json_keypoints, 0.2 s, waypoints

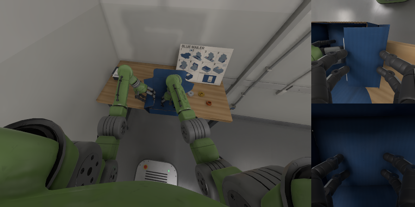R 570 -31 887, 1 1 -100, -3 100 1, 74, tips 18 -44 147, 18 46 147, -18 44 146, -18 -35 146. L 548 120 972, 2 -49 -87, -2 87 -49, 60, tips 18 38 146, 18 -38 146, -18 -36 146, -18 36 146. Base. Head 8 56. Camera 103 11 1577, 55 8 -83, 14 -99 0
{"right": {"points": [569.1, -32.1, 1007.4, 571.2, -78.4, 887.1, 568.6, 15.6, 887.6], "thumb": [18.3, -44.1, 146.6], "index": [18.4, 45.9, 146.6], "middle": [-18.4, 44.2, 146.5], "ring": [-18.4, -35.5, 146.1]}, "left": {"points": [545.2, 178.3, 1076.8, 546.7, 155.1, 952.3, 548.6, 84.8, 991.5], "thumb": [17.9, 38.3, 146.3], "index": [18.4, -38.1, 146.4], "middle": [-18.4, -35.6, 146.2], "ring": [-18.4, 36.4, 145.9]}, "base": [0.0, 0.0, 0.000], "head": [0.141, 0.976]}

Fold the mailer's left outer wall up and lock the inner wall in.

{"right": {"points": [568.2, -32.5, 991.7, 569.5, -78.3, 871.7, 567.1, 13.6, 871.8], "thumb": [18.3, -44.4, 146.6], "index": [18.4, 43.3, 146.5], "middle": [-18.4, 44.1, 146.7], "ring": [-18.4, -46.1, 146.1]}, "left": {"points": [543.7, 178.5, 1071.2, 544.9, 130.5, 960.3, 545.7, 106.2, 974.4], "thumb": [18.0, 14.2, 140.2], "index": [18.4, -1.5, 135.4], "middle": [-18.4, -1.5, 135.2], "ring": [-18.4, 1.0, 134.9]}, "base": [-0.3, 0.0, 0.000]}
